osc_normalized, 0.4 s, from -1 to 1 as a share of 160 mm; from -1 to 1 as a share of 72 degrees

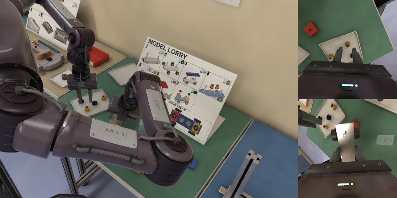R 368 45 84, -14 47 -87, 82 -44 -37, 44. L 295 214 68, 0 -1 -100, -93 36 0, 31. Base. Camera 124 -615 807, 37 65 -67, 88 -47 4

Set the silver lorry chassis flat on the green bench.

[-0.102, -0.075, -0.109, -0.143, -0.136, 0.269, 0.39, -0.001, 0.004, -0.005, 0.005, -0.001, -0.001, 0.44, 0.000, 0.000, 0.000]
